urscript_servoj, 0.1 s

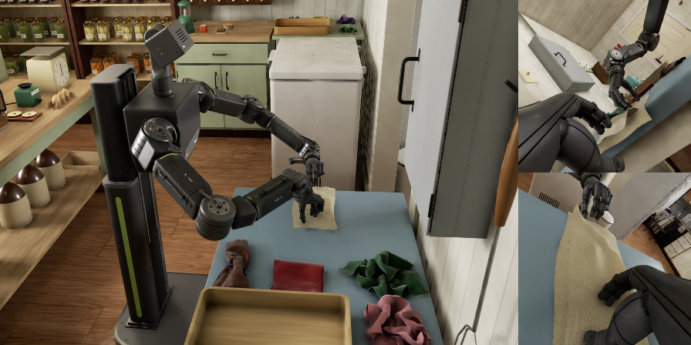R joints 59 42 -72 101 68 -54 -2, 520 -87 773, 0 -1 -100, 55 83 -1, 40, tips 13 13 104, 20 66 105, 5 65 105, -8 34 56, -18 33 49. L joints 54 48 -83 68 -3 59 60, 525 151 762, 13 -74 -65, -11 64 -76, 37, tips 12 -15 104, 20 -64 106, 5 -64 105, -8 -33 55, -18 -33 50. Torso joints 618. Base. Camera 561 -1469 1675, -13 87 -47, 99 13 -3
servoj([1.0335, 0.7404, -1.2573, 1.7608, 1.1949, -0.9385, -0.0343]) # right
rq_move(129) # right
set_thumb([0.013, 0.013, 0.104]) # right
set_index([0.020, 0.066, 0.105]) # right
set_middle([0.005, 0.065, 0.105]) # right
set_ring([-0.008, 0.034, 0.056]) # right
set_little([-0.018, 0.033, 0.049]) # right
servoj([0.9409, 0.8373, -1.4526, 1.1918, -0.0525, 1.0352, 1.0461]) # left
rq_move(137) # left
set_thumb([0.012, -0.015, 0.104]) # left
set_index([0.020, -0.064, 0.106]) # left
set_middle([0.005, -0.064, 0.105]) # left
set_ring([-0.008, -0.033, 0.055]) # left
set_little([-0.018, -0.033, 0.050]) # left
set_torso([0.618])
set_base([0.000, 0.000, 0.0000])

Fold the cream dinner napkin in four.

servoj([1.0331, 0.7400, -1.2577, 1.7598, 1.1948, -0.9382, -0.0347]) # right
rq_move(130) # right
set_thumb([0.013, 0.014, 0.104]) # right
set_index([0.019, 0.066, 0.105]) # right
set_middle([0.006, 0.066, 0.106]) # right
set_ring([-0.008, 0.034, 0.055]) # right
servoj([0.9497, 0.8053, -1.4536, 1.1623, -0.0562, 1.0316, 1.0529]) # left
set_middle([0.005, -0.065, 0.105]) # left
